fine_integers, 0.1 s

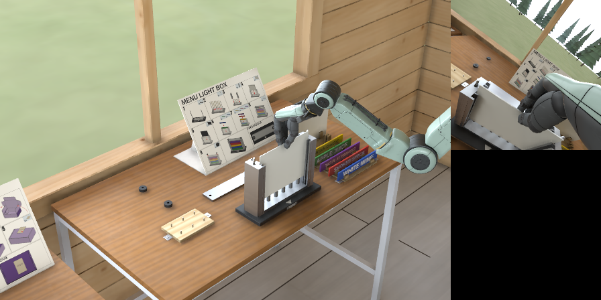R 529 -477 245, 4 -7 -100, 27 -96 8, 0, tips 20 45 148, 31 62 150, 9 62 150, -14 52 67. Base. Camera 1550 1085 1344, -39 -76 -52, -89 46 -1
52886,-47692,24486,30395,4199,518,0,1982,4531,14842,3093,6184,15034,870,6224,14958,-1386,5212,6728,0,0,0

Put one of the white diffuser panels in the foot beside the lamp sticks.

52961,-47637,22265,30352,4182,580,0,2257,6342,14165,2840,5232,14628,748,5369,14519,-1385,5220,6730,-4,0,-2
